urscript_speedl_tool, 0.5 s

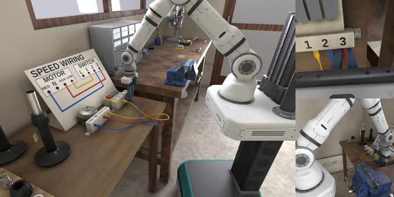R -99 473 886, 0 100 0, 40 0 92, 10. Camera 514, 0 49 87, 100 0 0

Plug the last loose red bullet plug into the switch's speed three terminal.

speedl(in_tool([0.012, 0.000, 0.000, 0.00, 0.00, 0.00]), a=5)
rq_move(254)
